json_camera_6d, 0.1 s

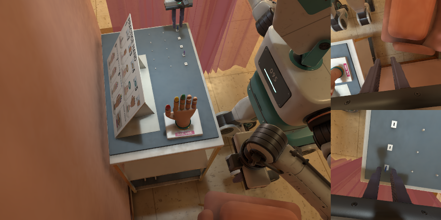R 62 -442 1271, 1 46 89, -98 17 -7, 24. L 205 185 714, 2 46 89, 14 88 -46, 25. Base. Camera 1742, -1 -46 -89
{"right": {"position": [0.062, -0.442, 1.271], "rotation": [0.184, 0.871, -0.456, -0.983, 0.170, -0.073], "gripper": 0.024}, "left": {"position": [0.205, 0.185, 0.714], "rotation": [0.990, -0.134, 0.045, 0.139, 0.877, -0.460], "gripper": 0.025}, "base": [0.000, 0.000, 0.000]}

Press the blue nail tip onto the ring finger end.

{"right": {"position": [0.062, -0.441, 1.274], "rotation": [0.184, 0.871, -0.456, -0.983, 0.169, -0.074], "gripper": 0.024}, "left": {"position": [0.205, 0.185, 0.714], "rotation": [0.990, -0.134, 0.045, 0.140, 0.877, -0.460], "gripper": 0.025}, "base": [0.000, 0.000, 0.001]}
